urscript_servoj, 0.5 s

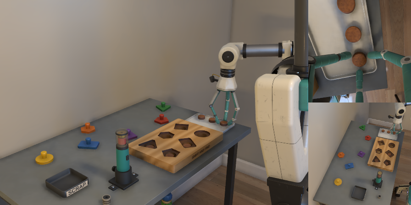R joints 79 89 -77 109 -92 85 -26, 420 -436 803, 0 0 -100, -69 -73 0, 39, tips 0 -26 200, 22 13 199, -23 13 199. Torso joints 249. Base. Camera -184 850 1425, 57 -74 -36, -80 -61 0
servoj([1.3793, 1.5502, -1.3448, 1.9055, -1.6126, 1.4831, -0.4570])
rq_move(198)
set_thumb([0.000, -0.026, 0.200])
set_index([0.022, 0.013, 0.199])
set_middle([-0.023, 0.013, 0.199])
set_torso([0.249])
set_base([0.000, 0.000, 0.0000])

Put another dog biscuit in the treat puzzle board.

servoj([1.3717, 1.5501, -1.3489, 1.9042, -1.6172, 1.4698, -0.4575])
rq_move(201)
set_thumb([0.000, -0.023, 0.199])
set_index([0.020, 0.012, 0.199])
set_middle([-0.021, 0.012, 0.199])
set_base([0.000, 0.000, 0.0002])
